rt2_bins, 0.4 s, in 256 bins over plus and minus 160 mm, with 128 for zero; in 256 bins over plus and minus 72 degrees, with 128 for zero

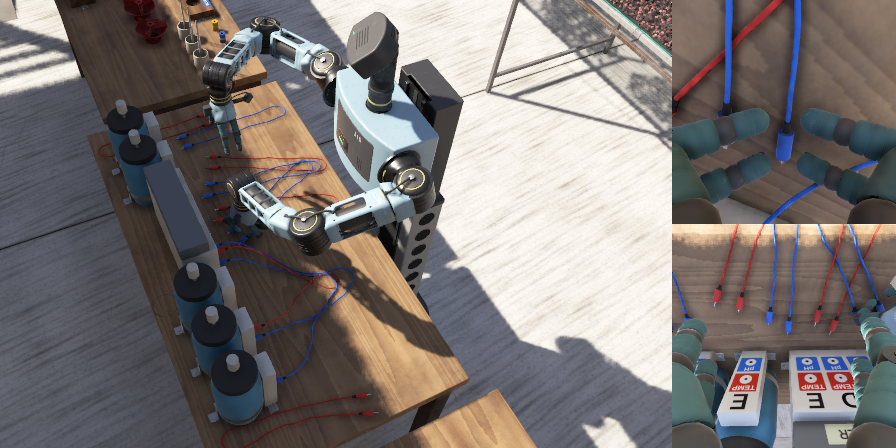R 382 -291 243, 0 0 -100, 0 100 0, 112, tips 19 -66 131, 19 66 131, -19 66 131, -19 -66 131. L 408 -90 18, 0 0 -100, -59 81 1, 19, tips 19 18 108, 19 -17 107, -19 -17 107, -19 17 107. Base. Camera 749 1036 1626, -30 -52 -80, -90 44 5

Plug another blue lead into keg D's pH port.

0 128 128 128 128 128 128 0 128 128 128 128 128 128 128 128 128 128 128 128 128 129 113 127 128 122 206 128 130 130 128 124 131 128 124 131 128 132 131 128 128 128
